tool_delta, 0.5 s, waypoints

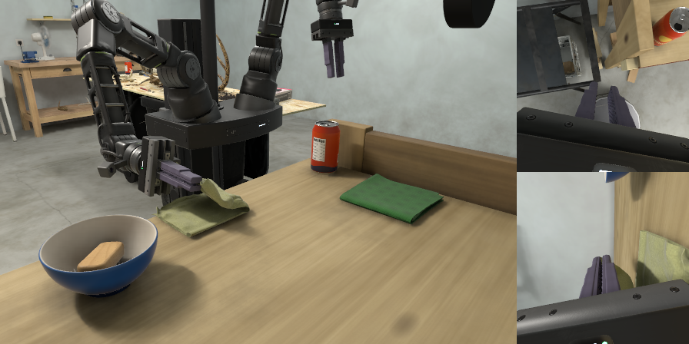R -118 262 635, 72 2 -70, -16 98 -14, 3. L 221 126 1126, 11 97 -24, -92 0 -40, 20. Camera 339, 0 36 93, 100 0 0

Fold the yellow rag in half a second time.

R519555500499500532497 L500500500
